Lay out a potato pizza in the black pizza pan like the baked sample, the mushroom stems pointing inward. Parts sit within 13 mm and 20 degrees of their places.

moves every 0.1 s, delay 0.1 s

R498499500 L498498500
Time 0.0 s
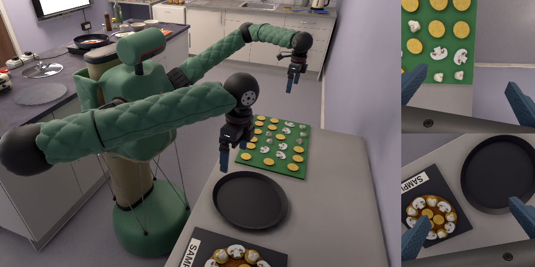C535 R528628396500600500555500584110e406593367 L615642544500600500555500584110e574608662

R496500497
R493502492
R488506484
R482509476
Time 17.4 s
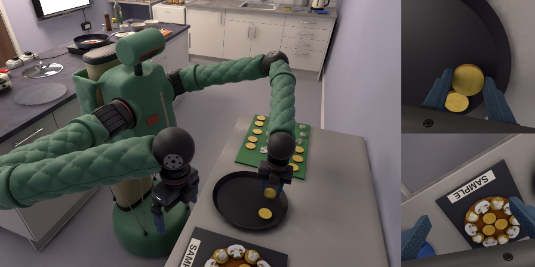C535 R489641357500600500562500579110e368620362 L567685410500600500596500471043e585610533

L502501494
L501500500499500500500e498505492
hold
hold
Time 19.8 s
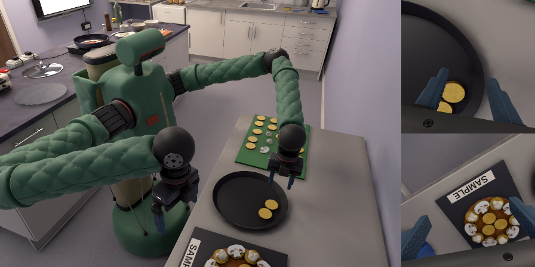C535 R489640357500600500562500579110e368620362 L579680424500600500594500467054e590607550

L531499547500503500500e514507539
L531502547e512508539
L530503545500502500500e511510537
L528504541500502500500e509510533
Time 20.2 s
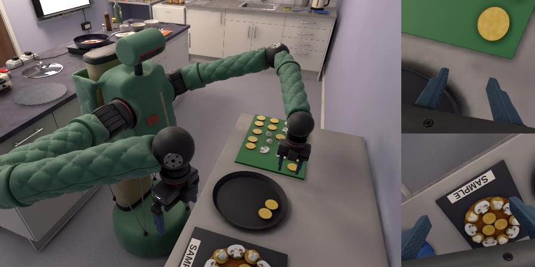C535 R489641357500600500562500579110e367620362 L592681443500600500593500464054e596609570

L522504534500503500500e507509525
L516503525e505509516
L509502516e503507507
L504500508501501500500
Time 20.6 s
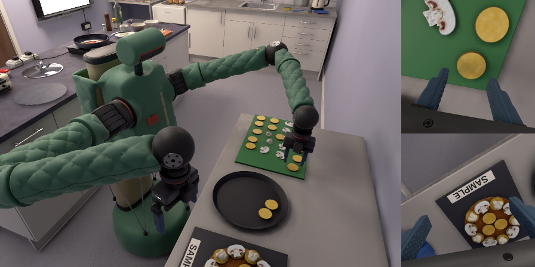C535 R489641357500600500562500579110e367620362 L599683454500600500592500461054e597611580

hold
L500498502500500500500
hold
L500500502
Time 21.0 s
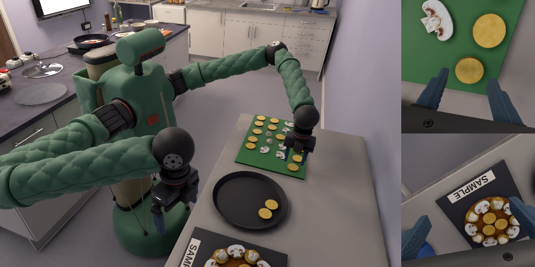C535 R489641357500600500562500579110e367620362 L600683455500600500592500461054e597611581

L501507501
L501515500
L501517501
L500515501
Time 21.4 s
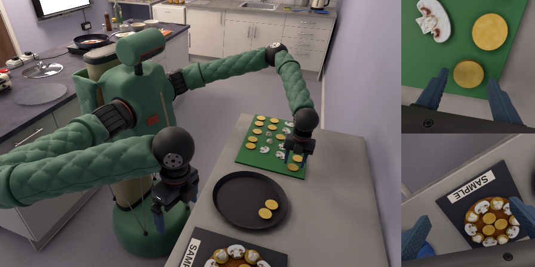C535 R489641357500600500562500579110e367620362 L600688454500600500592500461054e598613580

L500509502
Le500502493
hold
L499498501
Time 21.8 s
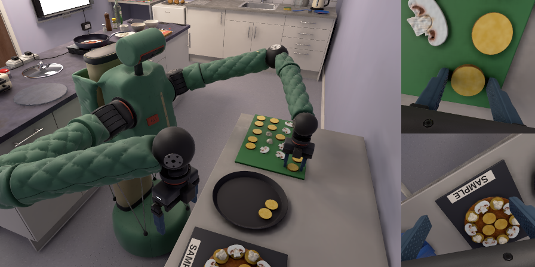C535 R489641357500600500562500579110e367620362 L600691455500600500592500461054e599614580

hold
L500500501500500500486
hold
hold
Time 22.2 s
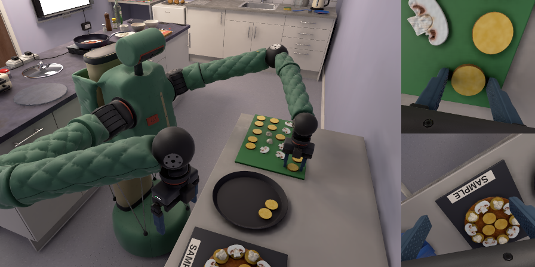C535 R489641357500600500562500579110e367620362 L600691454500600500592500461054e598614580

hold
hold
L500498501
hold
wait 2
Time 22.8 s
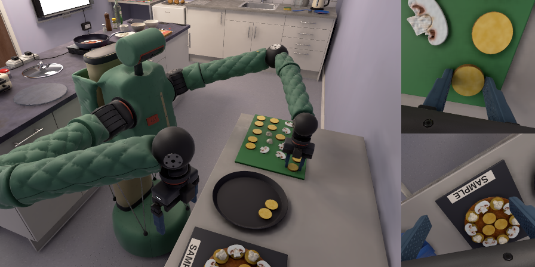C535 R489641357500600500562500579110e367620362 L600691454500600500592500461043e598614580

L499493502
L499487501
L495480497
L490478491500501500500
L481480481e495493474
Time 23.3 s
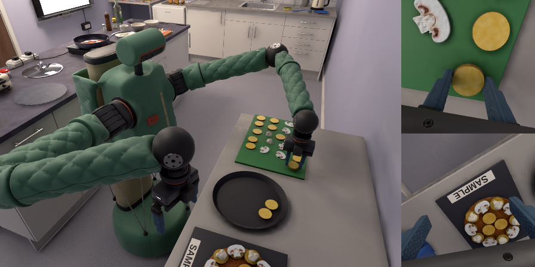C535 R489640357500600500562500579110e367620362 L599685453500600500592500461043e598612579

L472484471e493492464
L465491464500501500500e492496456
L462497461e491499453
L461502460e489501450
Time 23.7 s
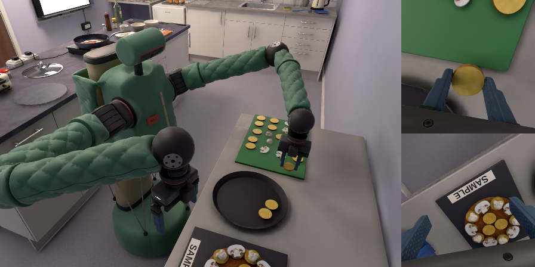C535 R489641357500600500562500579110e367620362 L588680440500600501591500459043e594608564

L460505460499501500500e489506450
L465508465e489508454
L471509471499501500500e490509460
L480507481e493509470
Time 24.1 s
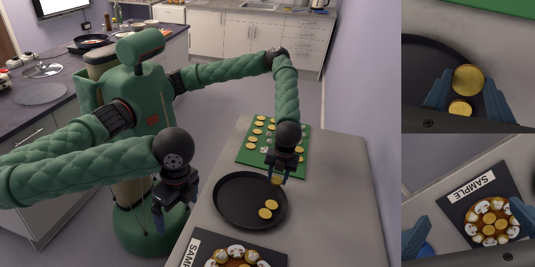C535 R489641357500600500562500579110e368620362 L573683424500600500591500458043e590608548

L486505488e495509478
L494501496
L498500500
hold
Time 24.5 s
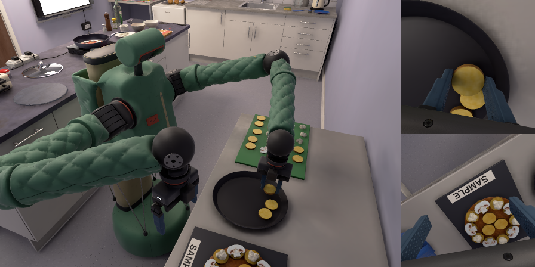C535 R489641357500600500562500579110e368620362 L568686419500600500591500458043e589609544

hold
L500506501
L500514501
L500515501
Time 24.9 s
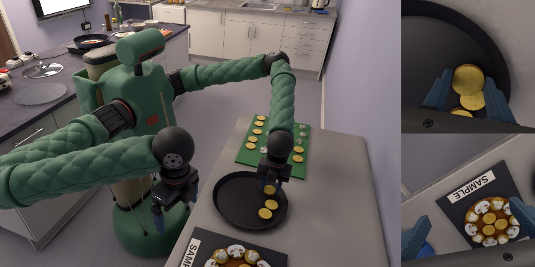C535 R489641357500600500562500579110e368620362 L568689419500600500591500458043e589611543

L500510501
L499504501
L499501502500500500510
L499499502500500500508
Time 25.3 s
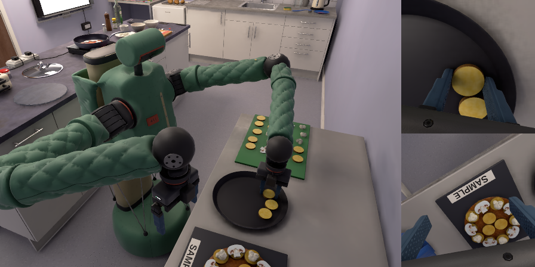C535 R489641357500600500562500579110e368620362 L568692419500600500591500458043e590613543

hold
L500498501
hold
hold
hold
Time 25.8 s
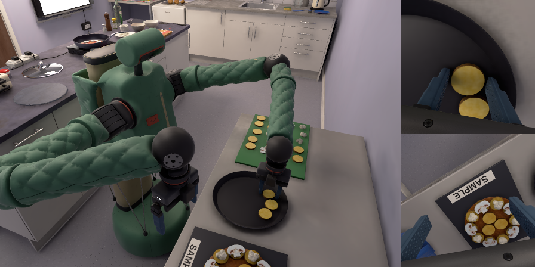C535 R489641357500600500562500579110e368620362 L568692419500600500591500458051e590613543

L500492501
L500485502e497496495
L499479508500498500500e497491501
L498476516500495500503e499489509
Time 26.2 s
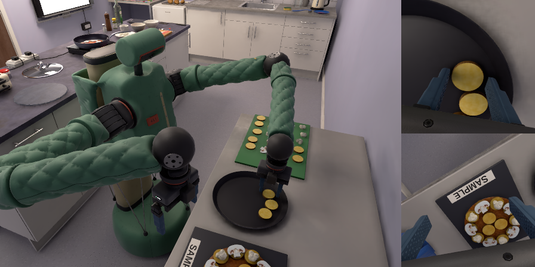C535 R489641357500600500562500579110e368620362 L568687420500600500591500459051e589609544

L497478529500493500500e503490520
L497482540500492500500e506489530
L497488549500491500500
L496491556500491500500
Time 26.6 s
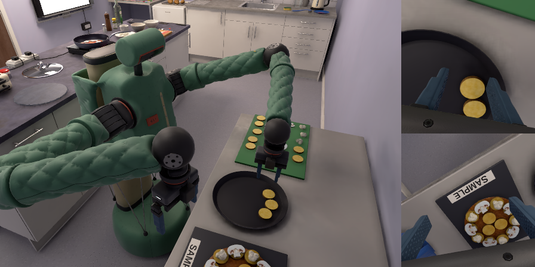C535 R489640357500600500562500579110e368620362 L567680435500600500595500469054e591603558

L495496558500491500500e508496546
L495498558500491500500e506496546
L495500558501491501500e505498546
L495501558501491501500e504501547
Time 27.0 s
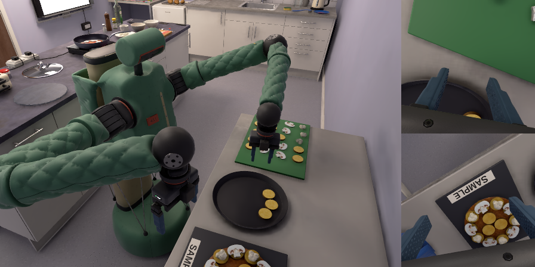C535 R489640357500600500562500579110e367620362 L564679458500600500598500482054e593600580

L495502559500491500500e503504549
L495503557500491500500e501504548
L496504551501491501500e500505542
L496504543501491501500e499505534
